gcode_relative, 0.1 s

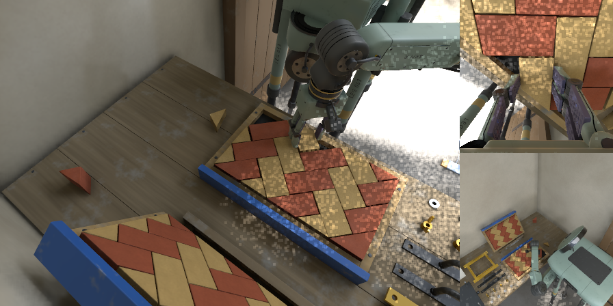R 423 116 911, 1 0 -100, 72 -69 1, 50. Base. Camera 851 210 1454, -43 -33 -84, -60 80 -1

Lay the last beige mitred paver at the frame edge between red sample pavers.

G91 G1 X0.0 Y0.0 Z0.0 A0.0 B0.0 C0.0 S65.2
